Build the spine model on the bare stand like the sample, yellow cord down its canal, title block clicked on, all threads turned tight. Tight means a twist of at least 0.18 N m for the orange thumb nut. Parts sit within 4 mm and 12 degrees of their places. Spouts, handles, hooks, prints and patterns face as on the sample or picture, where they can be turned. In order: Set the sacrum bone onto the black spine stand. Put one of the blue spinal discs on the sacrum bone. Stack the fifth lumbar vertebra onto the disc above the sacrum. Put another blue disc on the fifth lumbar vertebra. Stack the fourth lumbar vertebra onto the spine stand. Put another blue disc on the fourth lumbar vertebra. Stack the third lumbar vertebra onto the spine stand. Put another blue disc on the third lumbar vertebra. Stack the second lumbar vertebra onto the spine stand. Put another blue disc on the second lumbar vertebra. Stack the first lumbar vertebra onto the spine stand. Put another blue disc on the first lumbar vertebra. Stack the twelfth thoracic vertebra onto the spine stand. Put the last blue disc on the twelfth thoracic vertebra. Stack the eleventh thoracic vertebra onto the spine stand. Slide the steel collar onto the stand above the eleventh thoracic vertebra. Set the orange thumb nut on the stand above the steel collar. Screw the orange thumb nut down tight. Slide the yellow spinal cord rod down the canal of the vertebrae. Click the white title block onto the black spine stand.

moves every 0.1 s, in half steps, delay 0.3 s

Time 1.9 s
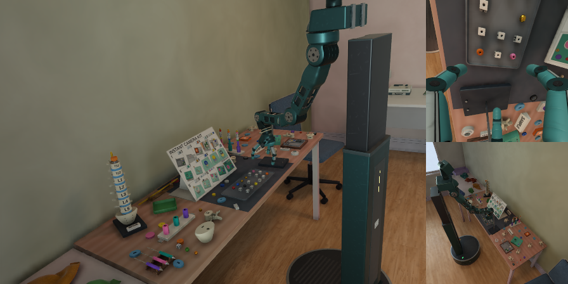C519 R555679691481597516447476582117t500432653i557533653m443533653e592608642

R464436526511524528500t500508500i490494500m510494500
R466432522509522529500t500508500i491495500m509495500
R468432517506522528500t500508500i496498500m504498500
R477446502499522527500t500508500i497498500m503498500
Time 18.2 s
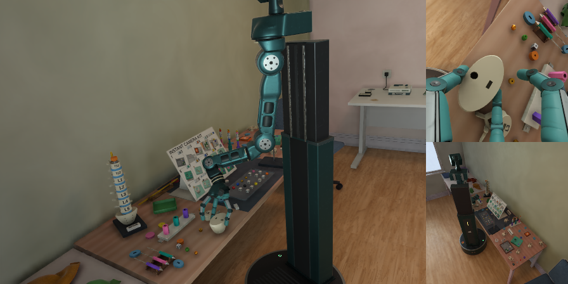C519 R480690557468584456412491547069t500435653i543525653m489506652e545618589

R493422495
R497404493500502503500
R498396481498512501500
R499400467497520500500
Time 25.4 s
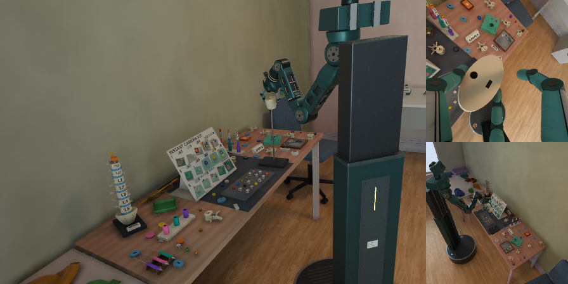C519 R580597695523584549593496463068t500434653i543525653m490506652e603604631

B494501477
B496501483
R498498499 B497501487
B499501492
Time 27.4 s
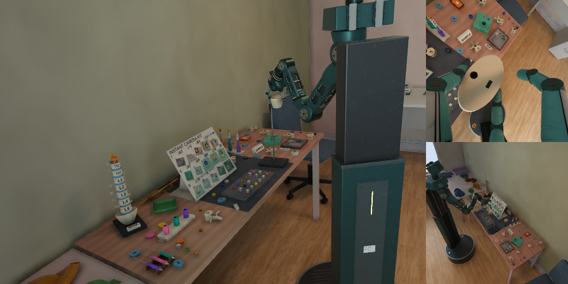C519 R585597696524584549592496460068t500434653i543525653m490506652e607603629

hold
R486500527500502500500
R473502556502504501500
R470504564
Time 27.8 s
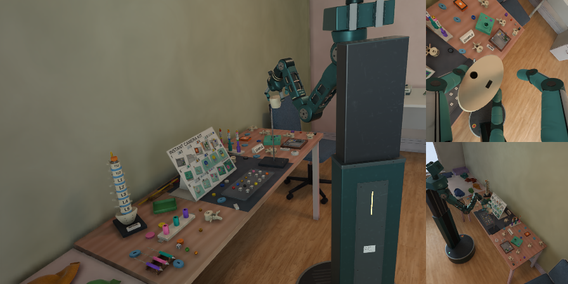C519 R584597696524584549592497461068t500434653i543525653m490506652e607602629

R474506554501502503500
R481506540
R489506526504500501500
R493506512504500501500
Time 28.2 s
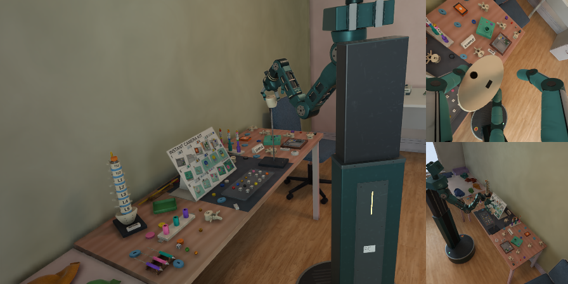C519 R579598706525584549591497459068t500434653i543525653m490506652e605599633

R497506503
R498508499
R501508498
R501508498
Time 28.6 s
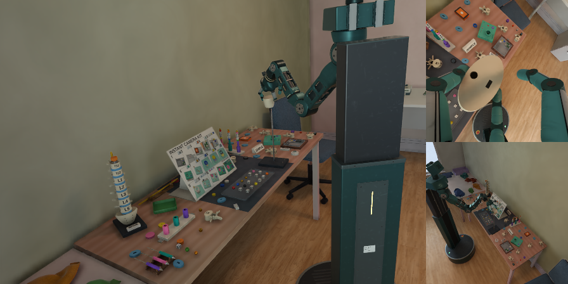C519 R577600711525583550591498458068t500434653i543525653m490506652e604597635

R501506498
R501506498
R500504500
R500502500
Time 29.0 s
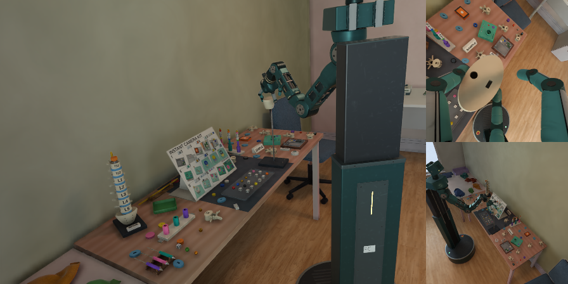C519 R577602711524583550591498458068t500434653i543525653m490506652e604598634

hold
hold
hold
R501508498
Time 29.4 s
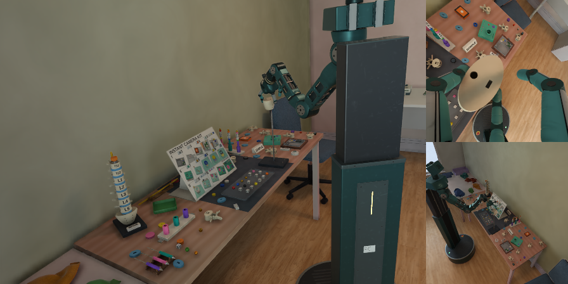C519 R577603711524583550591498459068t500434653i543525653m490506652e605599634

R501518498
R498522499
R497516501
R501510498
R503504497
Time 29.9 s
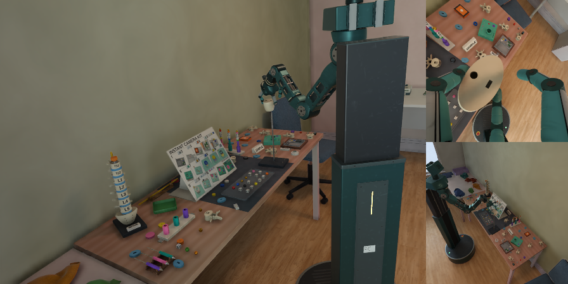C519 R577605711524583550591498459068t500434653i543525653m490506652e605599633

R501502498
R497500501
R500502500
R503500499
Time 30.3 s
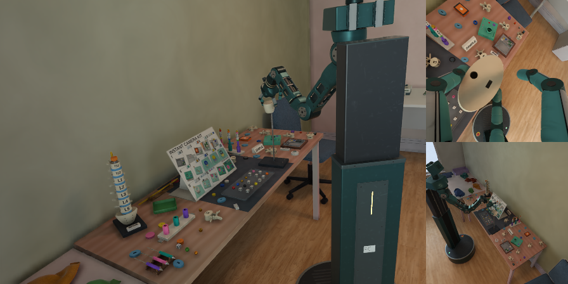C519 R577607711524583550591498459068t500434653i543525653m490506652e606601631

R501502498
R498500499
R500502500
R503502499
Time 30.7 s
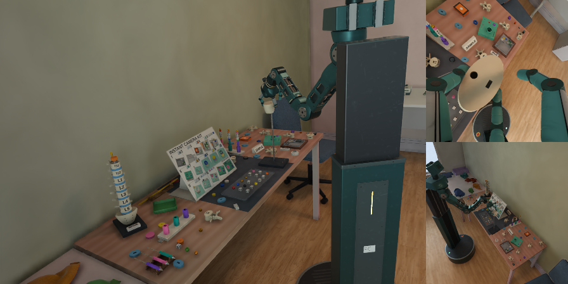C519 R577608711524583550591498459068t500434653i543525653m490506652e606601631

R503506499
R500510500
R500514500
R499514497
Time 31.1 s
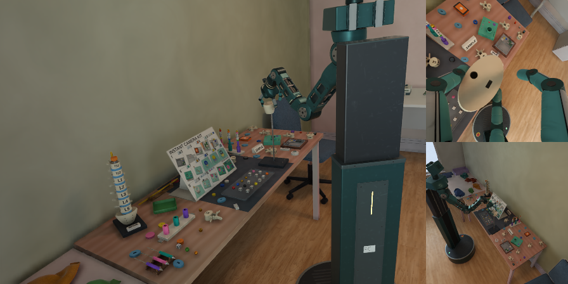C519 R577609711524583550591498459068t500434653i543525653m490506652e606601631

R499508497
hold
hold
R502514501
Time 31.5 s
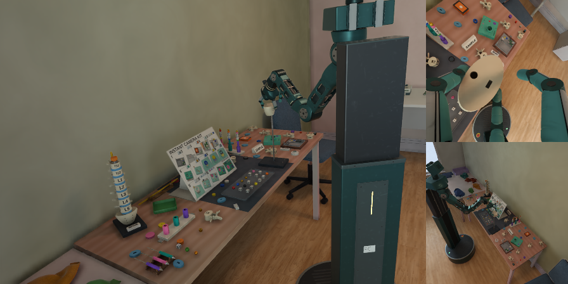C519 R577612711524583550591498459068t500434653i543525653m490506652e607602630

R502532501
R500552500
R501562498
R501574498
